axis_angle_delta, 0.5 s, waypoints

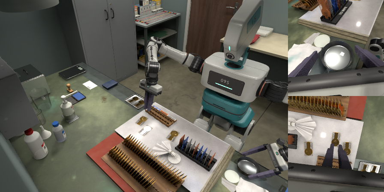R 486 -291 178, 19 -2 -98, 0 -100 2, 15. L 341 285 15, 42 -64 -64, -83 -56 0, 128. Base. Camera 1140 313 942, -57 -55 -60, -68 73 -3

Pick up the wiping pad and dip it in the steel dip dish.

right position: 0.0 0.0 0.0
left position: 2.5 -0.5 7.3; rotation: 0.24 0.40 0.89 14.4; gripper: 11.1
base: 0.0 0.0 0.0
